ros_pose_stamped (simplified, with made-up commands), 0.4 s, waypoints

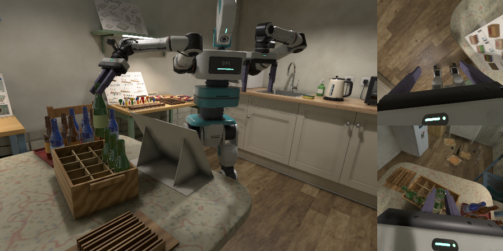R 386 -675 1113, 50 -50 -71, -71 -71 0, 27. L 439 37 1128, 0 0 -100, 0 -100 0, 128. Base. Camera 1362 -558 1250, -92 27 -28, 27 96 4
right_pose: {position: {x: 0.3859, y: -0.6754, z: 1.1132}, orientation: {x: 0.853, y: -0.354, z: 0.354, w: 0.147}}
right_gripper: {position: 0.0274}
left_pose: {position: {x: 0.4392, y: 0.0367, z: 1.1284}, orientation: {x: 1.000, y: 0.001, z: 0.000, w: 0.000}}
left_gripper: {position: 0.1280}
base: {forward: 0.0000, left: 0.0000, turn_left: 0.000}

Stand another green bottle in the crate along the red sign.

right_pose: {position: {x: 0.3850, y: -0.6751, z: 0.9930}, orientation: {x: 0.854, y: -0.354, z: 0.353, w: 0.147}}
right_gripper: {position: 0.0015}
left_pose: {position: {x: 0.4391, y: 0.0368, z: 1.1287}, orientation: {x: 1.000, y: 0.001, z: 0.000, w: 0.000}}
base: {forward: 0.0001, left: 0.0000, turn_left: 0.000}
